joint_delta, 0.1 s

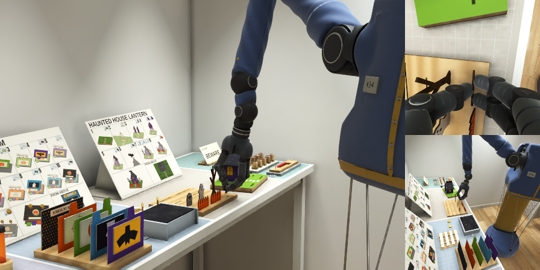R joints 8 123 -72 139 -18 -26 -22, 235 -674 44, 14 -21 -97, -58 78 -25, 0, tips 0 -10 176, 15 10 177, -15 10 178. Torso joints 714. Base. Camera 1143 1126 551, -41 -90 -17, -91 41 0

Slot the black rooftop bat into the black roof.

R507545499505499533495500t500514493i500489495m500488495 B500500500
